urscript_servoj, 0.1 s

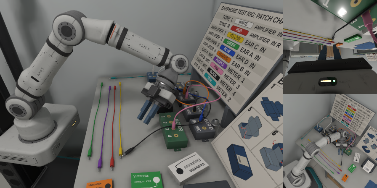R joints -6 36 80 -33 100 -42, 572 -65 886, -45 -59 -67, 80 -60 0, 20. Torso joints 293. Camera 640 -533 1281, -14 84 -53, 99 15 -1
servoj([-0.1087, 0.6330, 1.3917, -0.5798, 1.7385, -0.7260])
rq_move(208)
set_torso([0.293])

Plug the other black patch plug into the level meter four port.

servoj([-0.0287, 0.6365, 1.4329, -0.5507, 1.6742, -0.6976])
